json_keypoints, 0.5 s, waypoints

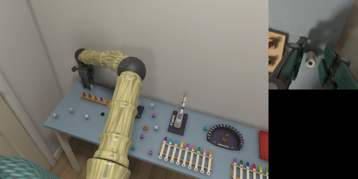R 897 30 823, 0 0 -100, 97 -26 0, 32. Base. Camera -42 -338 1824, 67 5 -74, 8 -100 0
{"arm": {"points": [897.1, 30.3, 943.4, 872.2, 37.3, 823.4, 922.7, 23.6, 823.5]}, "base": [0.0, 0.0, 0.000]}

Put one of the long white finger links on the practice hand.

{"arm": {"points": [897.1, 30.4, 941.4, 880.9, 35.0, 821.4, 914.0, 26.0, 821.5]}, "base": [-0.8, 0.0, 0.000]}
